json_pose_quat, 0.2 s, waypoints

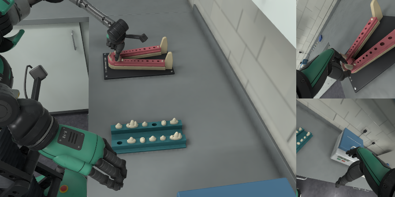R 427 -278 323, 0 0 -100, 100 0 0, 96, tips 15 -12 123, 21 106 124, 4 106 125, -13 107 122, -28 104 102. L 381 425 80, -19 0 -98, 4 -100 -1, 11, tips 15 -28 124, 15 -64 126, 7 -44 66, -10 -41 60, -21 -40 54. Camera 537 -549 800, -1 70 -71, 100 4 3
{"right": {"position": [0.427, -0.278, 0.323], "rotation": [0.000, 0.707, 0.707, 0.000], "gripper": 0.096, "thumb": [0.015, -0.012, 0.123], "index": [0.021, 0.106, 0.124], "middle": [0.004, 0.106, 0.125], "ring": [-0.013, 0.107, 0.122], "little": [-0.028, 0.104, 0.102]}, "left": {"position": [0.381, 0.425, 0.080], "rotation": [0.002, -0.995, -0.020, 0.095], "gripper": 0.011, "thumb": [0.015, -0.028, 0.124], "index": [0.015, -0.064, 0.126], "middle": [0.007, -0.044, 0.066], "ring": [-0.010, -0.041, 0.060], "little": [-0.021, -0.040, 0.054]}}

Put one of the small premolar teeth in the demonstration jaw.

{"right": {"position": [0.426, -0.278, 0.323], "rotation": [0.000, 0.708, 0.706, 0.000]}, "left": {"position": [0.383, 0.420, 0.111], "rotation": [0.002, -0.995, -0.011, 0.096], "gripper": 0.010, "index": [0.015, -0.065, 0.125], "middle": [0.007, -0.042, 0.071], "ring": [-0.010, -0.041, 0.063], "little": [-0.020, -0.038, 0.057]}}
